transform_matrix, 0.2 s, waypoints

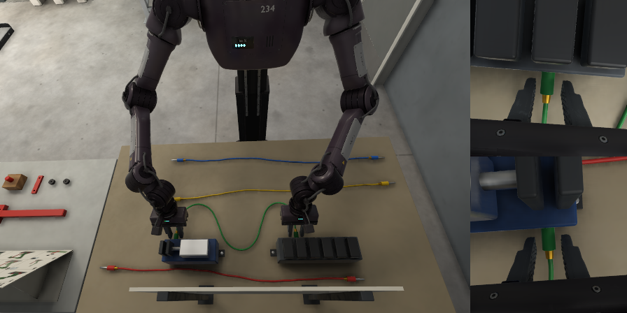R 593 -291 52, 37 1 -93, 2 -100 0, 29. L 592 127 52, 37 0 -93, 0 -100 0, 29. Base. Camera 789 -27 922, -50 -5 -86, 0 100 -6
right matrix: 0.930 0.017 0.367 0.593 0.016 -1.000 0.005 -0.291 0.367 0.001 -0.930 0.052; gripper: 0.029
left matrix: 0.930 0.001 0.367 0.592 0.001 -1.000 0.000 0.127 0.367 0.000 -0.930 0.052; gripper: 0.029
base: 0.000 0.000 0.000

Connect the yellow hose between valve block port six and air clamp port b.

right matrix: 0.931 0.016 0.365 0.593 0.015 -1.000 0.005 -0.292 0.365 0.001 -0.931 0.051
left matrix: 0.931 0.002 0.365 0.592 0.002 -1.000 0.001 0.128 0.365 0.000 -0.931 0.051
